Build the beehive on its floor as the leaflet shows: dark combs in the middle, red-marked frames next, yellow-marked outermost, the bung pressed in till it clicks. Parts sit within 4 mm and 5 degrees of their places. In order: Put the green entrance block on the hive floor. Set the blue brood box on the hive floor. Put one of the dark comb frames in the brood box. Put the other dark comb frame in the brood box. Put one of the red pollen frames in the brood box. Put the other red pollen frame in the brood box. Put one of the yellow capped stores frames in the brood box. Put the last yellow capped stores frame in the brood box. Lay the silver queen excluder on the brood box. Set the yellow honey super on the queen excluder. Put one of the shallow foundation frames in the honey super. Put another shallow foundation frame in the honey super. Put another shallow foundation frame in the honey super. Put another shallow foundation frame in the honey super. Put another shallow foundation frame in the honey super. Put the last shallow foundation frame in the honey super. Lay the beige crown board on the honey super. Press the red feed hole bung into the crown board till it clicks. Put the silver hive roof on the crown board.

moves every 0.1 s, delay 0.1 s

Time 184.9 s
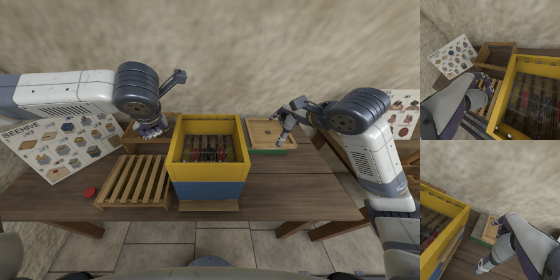C546 R556580339475595516506485599071t515488623i515603624m506543574r490540566l478539560e616597273 L464579328526597503571483432000t533422594i529390621m505460564r490462559l478463555e388532295 E500546

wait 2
Lt500503504i499500500m500500502
Lt498521520i498501501m500501517r500500501
Lt493549531i496503502m500484546r500500502l501499501
Lt488574525i496505503m500456556r500499505
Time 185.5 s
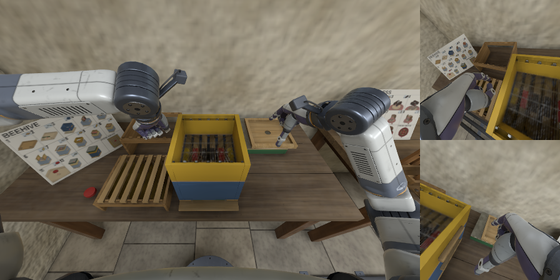C546 R556580339475595516506485599071t515488623i515603624m506543574r490540566l478539560e616597273 L464579328526597503571483432000t532427601i528390622m505461569r490462559l478463555e388532295 E500546

Lt486562511i497503502m501436540l501499504
Lt489544497m501449515
Lt494521495m501473501
Lr500499501
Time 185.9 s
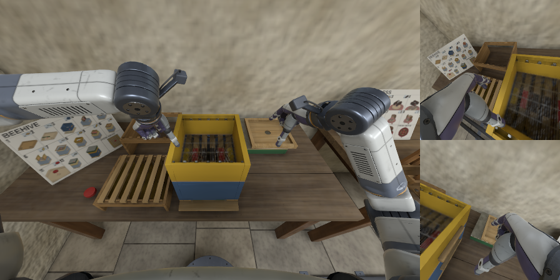C546 R556580339475595516506485599071t515488623i515603624m506543574r490540566l478539560e616597273 L464579328526597503571483432089t518502626i524394624m506402626r490462564l479462558e388532294 E500546

Lr500499501l500499501
Lr500499501
Lr500499501
Lr500499501
hold
Lr500500501
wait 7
L499500500500504500500t499487502i500506501m500507500
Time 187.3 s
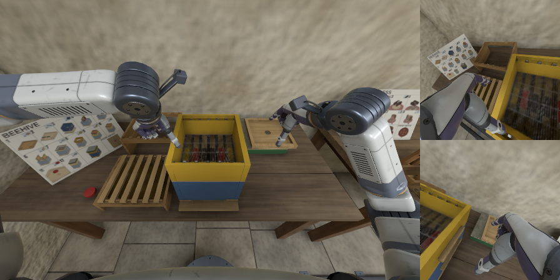C546 R556580339475595516506485599071t515488623i515603624m506543574r490540566l478539560e616597273 L464579328526597503571483432096t516512623i524394624m506394625r490460566l478461560e388532294 E500546

L497500501501508500500t499482502i500512501m500512500
L496500501502513501500t500484501i500514501m500512500
L495500501502516501500t500489500i500512500m500512500
L495500501502519501500t500488500i500511500m500512500
